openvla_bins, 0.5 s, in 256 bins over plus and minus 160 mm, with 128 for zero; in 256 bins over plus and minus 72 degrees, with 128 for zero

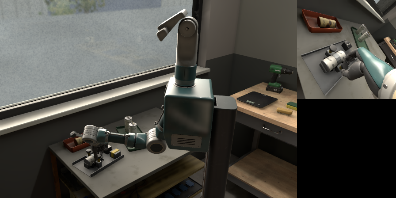R -272 306 1569, -1 92 40, 23 -39 89, 22, tips 15 29 124, 24 66 126, 7 66 126, -10 42 56, -22 42 51. Base. Camera 1800, 1 -92 -39

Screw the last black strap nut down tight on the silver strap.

128 126 127 128 93 113 89 128 123 128 128 135 128 128 136 127 128 128 130 128 127 130 128 128 128
